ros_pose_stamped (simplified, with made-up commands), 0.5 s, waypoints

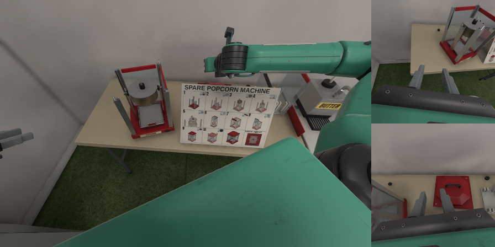R 590 -364 311, 76 -21 -62, -26 -96 0, 32. L 545 337 289, 60 -55 -58, -68 -74 -1, 40. Base. Head -24 54. Camera 121 -30 677, 54 -24 -81, -41 -91 0
right_pose: {position: {x: 0.5900, y: -0.3642, z: 0.3108}, orientation: {x: 0.892, y: -0.121, z: 0.433, w: 0.057}}
right_gripper: {position: 0.0317}
left_pose: {position: {x: 0.5447, y: 0.3372, z: 0.2888}, orientation: {x: 0.827, y: -0.323, z: 0.430, w: 0.165}}
left_gripper: {position: 0.0397}
base: {forward: 0.0000, left: 0.0000, turn_left: 0.000}
head: {pan: -0.418, tilt: 0.941}

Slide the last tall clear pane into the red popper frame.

right_pose: {position: {x: 0.5368, y: -0.5530, z: 0.3042}, orientation: {x: 0.884, y: -0.162, z: 0.431, w: 0.080}}
left_pose: {position: {x: 0.5447, y: 0.3373, z: 0.2893}, orientation: {x: 0.827, y: -0.323, z: 0.430, w: 0.164}}
base: {forward: -0.0001, left: 0.0000, turn_left: 0.000}
